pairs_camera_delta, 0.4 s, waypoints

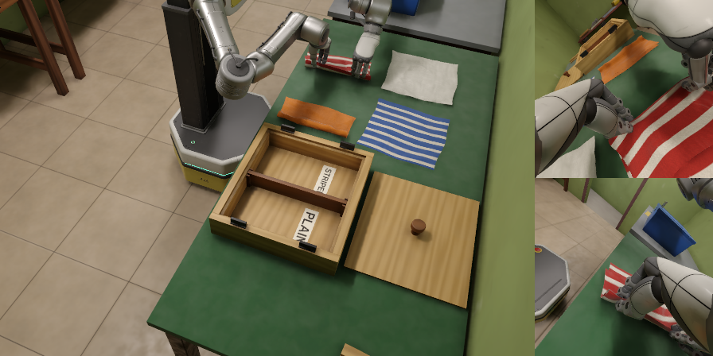R 180 -429 1694, -1 63 77, 37 -72 59, 2, tips 17 39 134, 25 53 135, 7 62 134, -11 54 132. L 326 -383 1657, -1 63 78, 37 -72 59, 0, tips 16 -38 136, 26 -53 135, 7 -53 137, -11 -52 132. Base. Camera 1064, 1 -63 -77

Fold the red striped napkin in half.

R: position x=-6 y=+14 z=-3 rotation rx=-0.1 ry=-0.4 rz=-0.3 grip=-2 thumb thumb_x=+1 thumb_y=+10 thumb_z=-3 index index_x=-2 index_y=-7 index_z=-2 middle middle_x=+0 middle_y=+1 middle_z=+0 ring ring_x=+0 ring_y=+0 ring_z=-1 | L: position x=-4 y=+13 z=-3 rotation rx=-0.2 ry=+0.1 rz=-0.1 thumb thumb_x=+2 thumb_y=-17 thumb_z=-5 index index_x=-3 index_y=+8 index_z=-3 middle middle_x=-1 middle_y=+5 middle_z=-2 ring ring_x=+0 ring_y=+0 ring_z=+0 | base forward=+0 left=+0 turn_left=+0.0
